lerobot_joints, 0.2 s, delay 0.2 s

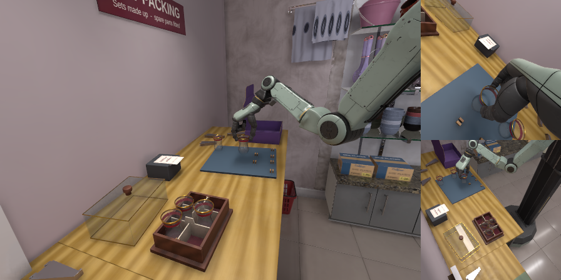R joints 39 24 92 32 -95 -52, 595 -262 137, 1 -1 -100, 92 38 0, 28, tips 19 23 148, 19 87 150, 8 53 81, -13 48 72. Torso joints 743. Camera 309 581 441, 45 -83 -33, -88 -46 -6
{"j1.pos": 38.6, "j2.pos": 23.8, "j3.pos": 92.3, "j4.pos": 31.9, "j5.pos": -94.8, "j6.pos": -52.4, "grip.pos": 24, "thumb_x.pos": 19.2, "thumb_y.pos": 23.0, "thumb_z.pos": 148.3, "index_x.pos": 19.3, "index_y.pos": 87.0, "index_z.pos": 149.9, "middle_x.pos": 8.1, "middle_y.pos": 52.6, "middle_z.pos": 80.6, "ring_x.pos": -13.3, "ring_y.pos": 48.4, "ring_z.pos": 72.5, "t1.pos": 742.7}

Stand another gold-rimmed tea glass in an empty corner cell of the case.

{"j1.pos": 30.7, "j2.pos": 19.1, "j3.pos": 104.9, "j4.pos": 31.3, "j5.pos": -100.6, "j6.pos": -46.1, "grip.pos": 11, "thumb_x.pos": 19.6, "thumb_y.pos": 34.5, "thumb_z.pos": 146.4, "index_x.pos": 20.9, "index_y.pos": 75.1, "index_z.pos": 147.9, "middle_x.pos": 8.1, "middle_y.pos": 53.1, "middle_z.pos": 76.4, "ring_x.pos": -13.3, "ring_y.pos": 50.2, "ring_z.pos": 67.9, "t1.pos": 742.7}
